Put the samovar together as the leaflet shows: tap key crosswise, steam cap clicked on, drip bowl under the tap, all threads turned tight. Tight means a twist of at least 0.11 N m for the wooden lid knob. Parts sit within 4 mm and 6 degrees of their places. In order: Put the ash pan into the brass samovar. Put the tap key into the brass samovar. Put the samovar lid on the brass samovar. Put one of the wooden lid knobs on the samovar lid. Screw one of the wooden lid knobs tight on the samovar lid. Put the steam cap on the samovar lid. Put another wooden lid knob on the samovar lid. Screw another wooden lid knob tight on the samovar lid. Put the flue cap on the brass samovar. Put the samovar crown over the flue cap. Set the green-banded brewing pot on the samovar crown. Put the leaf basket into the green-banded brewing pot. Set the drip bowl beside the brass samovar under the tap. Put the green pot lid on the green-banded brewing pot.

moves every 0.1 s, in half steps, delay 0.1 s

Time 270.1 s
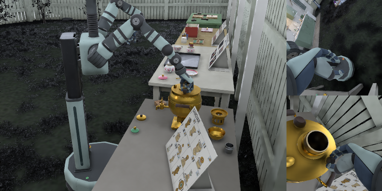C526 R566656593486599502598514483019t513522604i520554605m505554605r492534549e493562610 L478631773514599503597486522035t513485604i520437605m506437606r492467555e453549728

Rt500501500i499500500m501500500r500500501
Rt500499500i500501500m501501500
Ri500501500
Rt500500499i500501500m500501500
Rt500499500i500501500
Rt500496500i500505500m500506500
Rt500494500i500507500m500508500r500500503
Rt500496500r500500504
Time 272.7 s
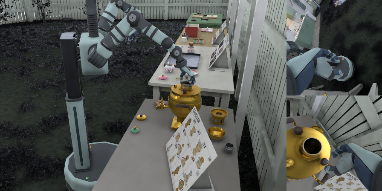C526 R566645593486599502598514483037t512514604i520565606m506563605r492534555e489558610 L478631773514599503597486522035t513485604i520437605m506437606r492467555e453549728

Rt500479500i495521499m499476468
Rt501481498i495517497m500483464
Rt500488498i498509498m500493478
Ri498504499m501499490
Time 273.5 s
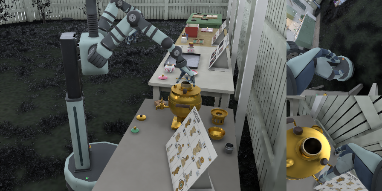C526 R566645593486599502598514483061t512489603i513589604m505537563r492534555e489558610 L478631773514599503597486522035t513485604i520437605m506437606r492467555e453549728

R450498465518496496500t501510501i500490501
R431498453526494493500t500511501i500490501
R420498446531494493500t500510500i500490500
R420498446532492494500t500511500i500490500
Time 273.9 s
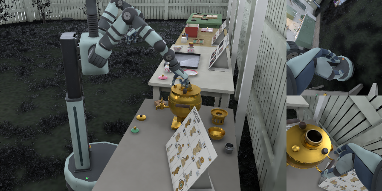C526 R552645584490598520599512489041t512502605i513576605m505537563r492534555e481551594 L477631773514599503597486522035t513485604i520437605m506437606r492467555e453549728

R422506454532492494500t500511500i500489500
R426516468534492493500t500504500i500496500
R432530488529494494500t501514498i501486498m500500498r500500499
R436546511521496496500t500499500i500498500m500499500r500500501
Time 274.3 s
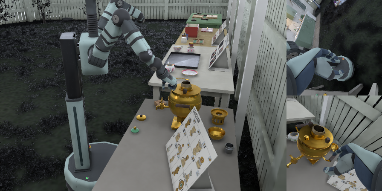C526 R538648577493592539600509497028t513511605i513567605m505537563r492534555e474551578 L478631773514599503597486522035t513485604i520437605m506437606r492467555e454549728

R442558531518496498500t500501500
R452564544515496498500i500504501m500500501r500500501
R460566549512498497500i500501500
R461568550511498498500
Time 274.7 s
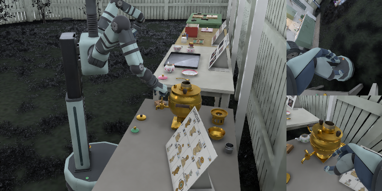C526 R527661585494586550600507501024t513514605i513565605m505536563r492534556e475557567 L478631773514599503597486522035t513485604i520437605m506437606r492467555e454549728

R459568551513498499500
R459566551512496497500
R461566550512496497500
R462566549512498497500
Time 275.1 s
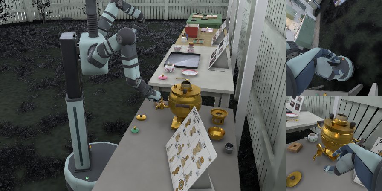C526 R518678598494581558600505504024t513514604i513564605m505537563r492534556e483575556 L478631773514599503597486522035t513485604i520437605m506437606r492467555e454549728

R461566550512498497500
R459566551512496497500e518604468
R461566550515496498500
R461566550515498498500
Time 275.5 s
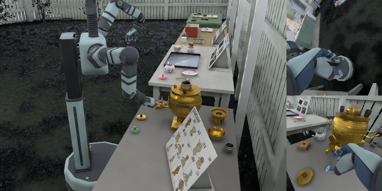C526 R511691608494576565600503507024t513514604i513564605m505537563r492534556e485591550 L478631773514599503597486522035t513485604i520437605m506437606r492467555e454549728

R461566550512498497500
R461568550512498497500
R465562545511498498500
R468550536509498499500
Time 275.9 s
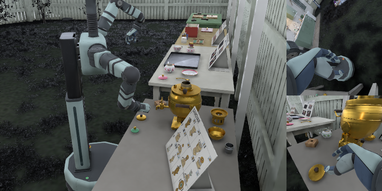C526 R503705619494570571600500508024t513514604i513564605m505537563r492534556e487616548 L478631773514599503597486522035t513485604i520437605m506437606r492467555e454548728

R478530525506498499500
R489512512
hold
hold
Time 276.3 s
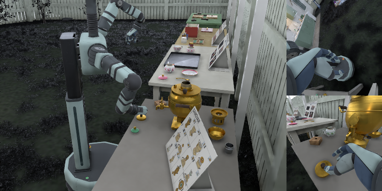C526 R500711623494567574600499509024t513514604i513564605m505537563r492534556e489628553 L478631773514599503597486522035t513485604i520437605m506437606r492467555e454548728

R497510507
R498520515
R499530524
R497536530498502501500
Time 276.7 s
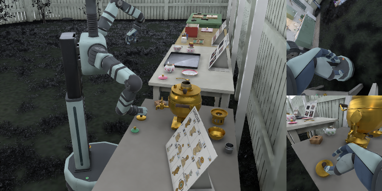C526 R500714625494567574600499509024t513514604i513564605m505537563r492534556e490630554 L478631773514599503597486522035t513485604i520437605m506437606r492467555e454549728

R496534528
R498530523
R498524515
R496518509
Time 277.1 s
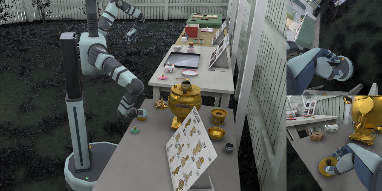C526 R500721631494568573600499509024t513514604i513564605m505537563r492534556e491638561 L478631773514599503597486522035t513485604i520437605m506437606r492467555e454548728

R497512507
R499510506
hold
hold
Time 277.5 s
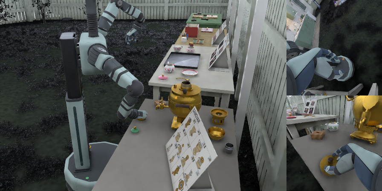C526 R500724632494568573600499508024t513514604i513564605m505537563r492534556e491641563 L478631773514599503597486522035t513485604i520437605m506437606r492467555e454548728

hold
Rt500504500i500497500
Rt500507500i500493500
Rt500510500i500490500
Rt500511500i500489500
Rt500502500i500498500
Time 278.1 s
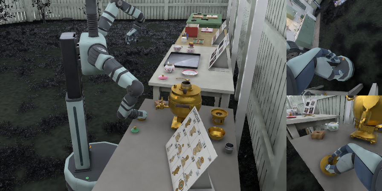C526 R500724632494568573600499508015t513520605i513558605m506537563r492534556e491641563 L478631773514599503597486522035t513485604i520437605m506437606r492467555e454548728

Rt500508498i501492498m500500498r500500499
Rt501514495i502485495m500500497r500500497
Rt502520493i503480493
R498496501i503482493m500500497
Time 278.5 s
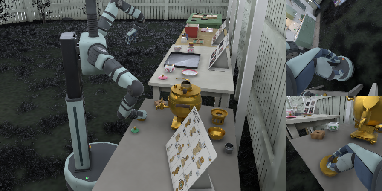C526 R500724632494568573600499508006t513526604i513552605m506537561r492534555e491641563 L478631773514599503597486522035t513485604i520437605m506437606r492467555e454548728

R498488501m500500497r500500498
R497480499r500500498
R497472499m500500497r500500498
R500470500r500500498
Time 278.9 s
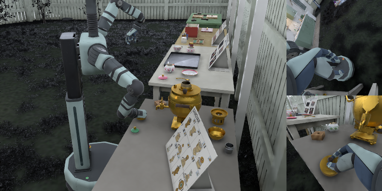C526 R500721632494568573600499509005t513527604i513551605m506537557r492534551e492638562 L478631773514599503597486522035t513485604i520437605m506437606r492467555e454548728

R500476500
R498486501m500500498r500500498
R497494499
hold
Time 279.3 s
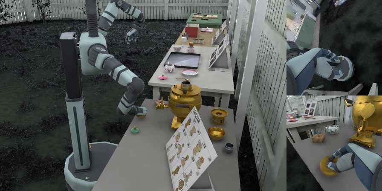C526 R500717632494568573600499508005t513527604i513551605m506537555r492534550e492636561 L478631773514599503597486522035t513485604i520437605m506437606r492467555e454548728

R499498498m500501498r500501499
hold
R503488498
R510468496500502500500r500501499
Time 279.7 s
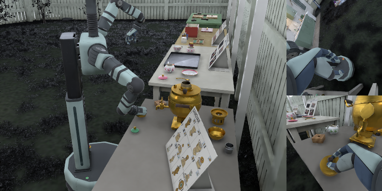C526 R500717632494568573600499509005t513527604i513551605m506538553r492535548e492636560 L478631773514599503597486522035t513485604i520437605m506437606r492467555e454548728

R519444493500506500500
R527424490500508500500
R531414490500510500500
R531410490500510500500
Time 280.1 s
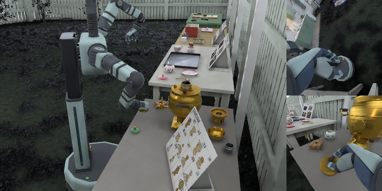C526 R505704630498568573600499504005t513527604i513551605m506538553r492536547e492626556 L478631773514599503597486522035t513485604i520437605m506437606r492467555e454548728

R533410489500510500500
R531410490500510500500
R530410488500510500500
R532410487500510500500
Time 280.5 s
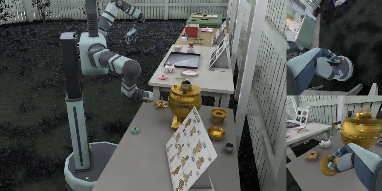C526 R513682628504568573600500495005t513527604i513551605m506538553r492536547e486603547 L478631773514599503597486522035t513485604i520437605m506437606r492467555e454548728

R533410489500510500500
R534408491500510500500
R533408489500510500500
R533410489500510500500
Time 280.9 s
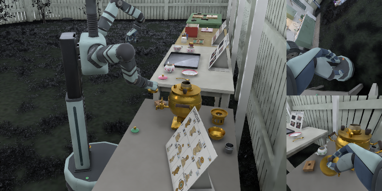C526 R520665625509567573599500488005t513527604i513551605m506538553r492536547e481587548 L478631773514599503597486522035t513485604i520437605m506437606r492467555e454549728

R533410489500510500500
R533410489500510500500
R538412488500512500500
R543418485500512500500
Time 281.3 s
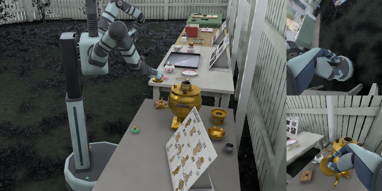C526 R528646623514567573598500481005t513527604i513551605m506538553r492536547e472562557 L478631773514599503597486522035t513485604i520437605m506437606r492467555e454548728

R557436481500516500500
R572460476500522500500
R582488473501526502500
R584514472501528502500
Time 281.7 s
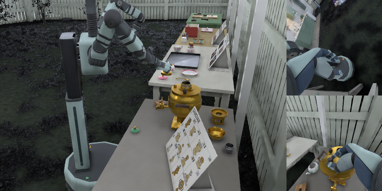C526 R541634618524567570595501467005t513527604i513551605m506538553r492536547e466551568 L477631773514599503597486522035t513485604i520437605m506437606r492467555e454549728

R584526472500528500500
R581530471500526500500
R571528475500522500500
R556522480500518500500
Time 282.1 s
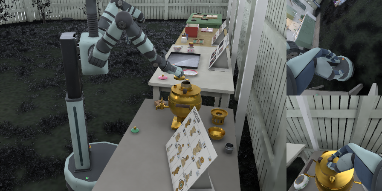C526 R560640612536567565586502450005t513527604i513551605m506538553r492536547e477554576 L478631773514599503597486522035t513485604i520437605m506437606r492467555e454548728

R535512488500514500500
R513504494
hold
hold
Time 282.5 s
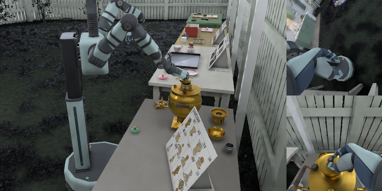C526 R567642609541567562582502443005t513527604i513551605m506538553r492536547e484557579 L478631773514599503597486522035t513485604i520437605m506437606r492467555e453548728

hold
R501504494499500498500
R505508492496500498500
R503512493
